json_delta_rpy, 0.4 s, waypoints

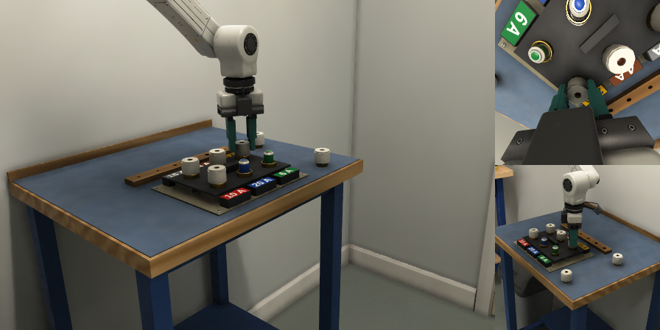R 565 -205 59, 0 0 -100, 90 43 0, 34. Base. Camera 334 826 373, 20 -93 -32, -98 -20 -3

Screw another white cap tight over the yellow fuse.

{"arm": {"position": {"x": 0.4, "y": -0.5, "z": 1.2}, "rotation": {"roll": 0.0, "pitch": 0.0, "yaw": -0.6}, "grip": 0.52}, "base": {"forward": -0.1, "left": -0.4, "turn_left": 0.0}}
